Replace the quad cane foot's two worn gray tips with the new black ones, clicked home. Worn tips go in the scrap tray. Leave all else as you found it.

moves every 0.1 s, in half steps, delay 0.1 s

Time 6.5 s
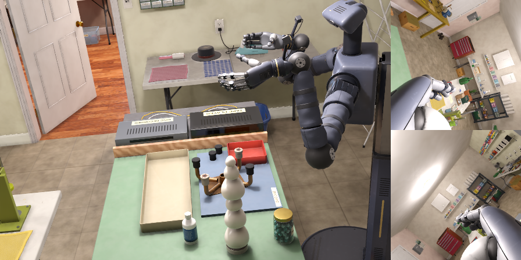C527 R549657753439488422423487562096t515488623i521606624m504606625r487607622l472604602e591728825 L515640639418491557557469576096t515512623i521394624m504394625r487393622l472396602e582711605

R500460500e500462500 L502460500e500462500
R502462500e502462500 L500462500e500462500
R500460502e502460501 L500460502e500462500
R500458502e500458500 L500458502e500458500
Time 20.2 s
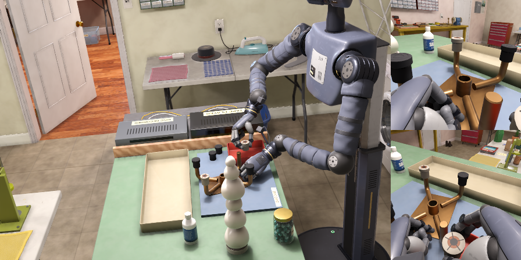C527 R529760715511585449402501481022t516528624i524565625m506565625r490543556l478542550e557718824 L517780691433572519548522585000t521456580i517452625m506456574r490460566l478461560e608742638

R530562540506510499500 Li498495502
R513564520504506499500 Li497494502
R501560506t501515496i498492498m500493498 Li498495502
R496546499t501504499i499498499m500498499 Li498498500
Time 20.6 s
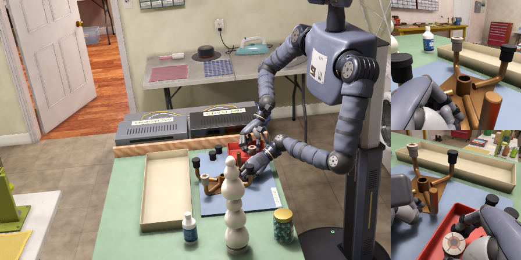C527 R535771722508587451401501487022t516528624i524564625m506566625r490543556l478542550e567721829 L518780691433572519548522585000t521456580i517451625m506456574r490460566l478461560e608742638

R495530497t500499500i500501500m500501500 Li499501500
Rt500498500i501502500m500502500e497502497 Li499499500
R496506499t500497500i500503500m500504500 Li498497501
Rt500496500i500505500m500505500 Li499498500
